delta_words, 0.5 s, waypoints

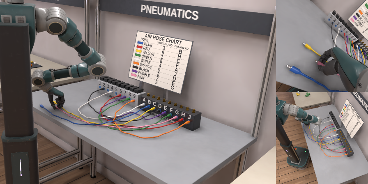R -436 699 1689, 0 100 0, 73 0 68, 9, tips 15 40 124, 23 63 125, 6 64 125, -10 40 64, -21 39 57. Base. Camera 714, 2 32 95, 100 -6 0

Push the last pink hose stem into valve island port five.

R right 1 down 2 tipaway 0 close 9t502515495i499493498m500494498r500500495l500501496 B500500500
